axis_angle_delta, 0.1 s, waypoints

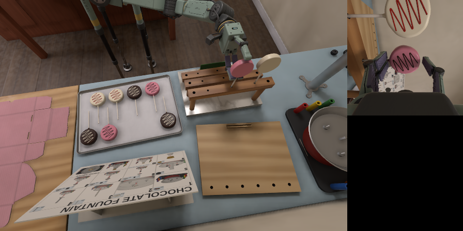R 835 490 258, 100 0 -2, 2 4 100, 84. Base. Camera 1156 245 694, -40 2 -92, 14 99 -4

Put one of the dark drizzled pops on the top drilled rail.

position: -2.5 0.0 0.0; rotation: -0.82 -0.04 0.56 0.7
base: 0.0 0.0 0.0
